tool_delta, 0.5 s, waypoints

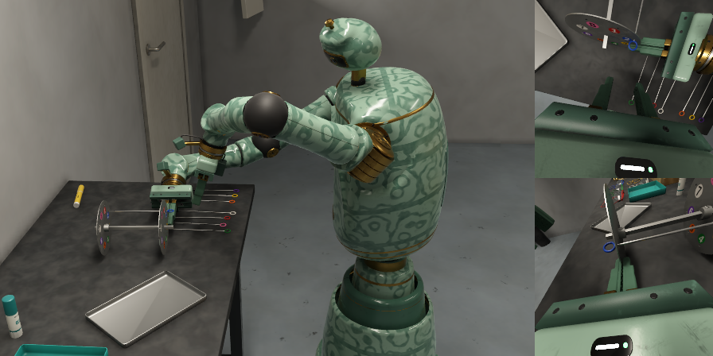R -275 838 1454, 0 32 -95, -100 0 0, 1. L -190 756 1448, -31 95 -7, 2 8 100, 38. Camera 885, -1 44 90, 100 2 0

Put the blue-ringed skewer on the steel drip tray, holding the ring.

R500500501500500500499 L532502529501500499500
